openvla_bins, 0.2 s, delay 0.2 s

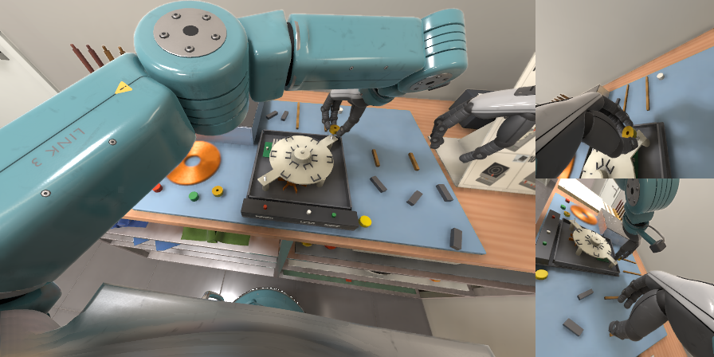R 359 -59 346, 0 57 82, -62 -64 45, 35, tips 15 22 125, 24 72 125, 6 72 125. L 171 -127 446, 0 57 82, 45 73 -51, 18, tips 15 -31 124, 24 -63 125, 6 -64 125. Base. Camera 389, 0 -57 -82

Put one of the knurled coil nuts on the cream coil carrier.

128 128 128 128 128 128 92 128 128 128 128 128 128 128 128 128 128 129 129 128 128 128 7 128 128 128 128 128 128 128 128 128 128 128 128
